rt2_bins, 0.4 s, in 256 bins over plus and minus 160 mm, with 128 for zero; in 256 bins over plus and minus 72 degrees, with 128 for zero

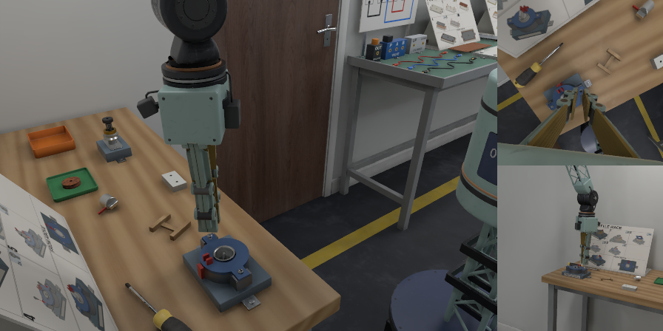R 822 -166 97, 0 0 -100, -60 -80 0, 14. Base. Camera 1042 317 487, -47 -74 -49, -84 54 -2

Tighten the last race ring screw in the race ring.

0 128 125 119 128 128 142 235 128 128 128
